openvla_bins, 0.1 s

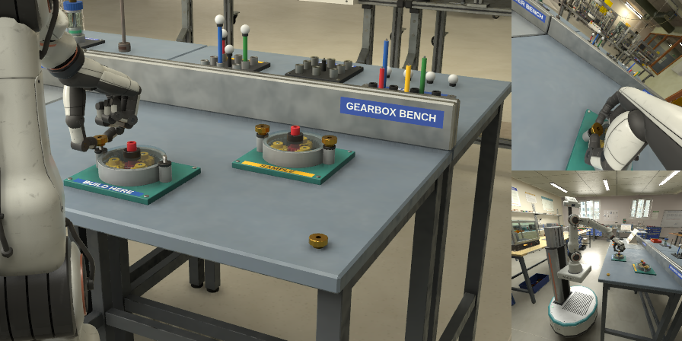R -281 -44 1441, 3 91 41, 56 -35 75, 11, tips 25 43 154, 26 87 156, 9 64 89, -14 61 79, -31 60 72. Base. Camera 536, 0 -93 -36

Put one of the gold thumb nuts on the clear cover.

128 128 128 128 128 128 0 128 128 128 128 128 128 128 128 128 128 128 128 128 128 128 128 128 128
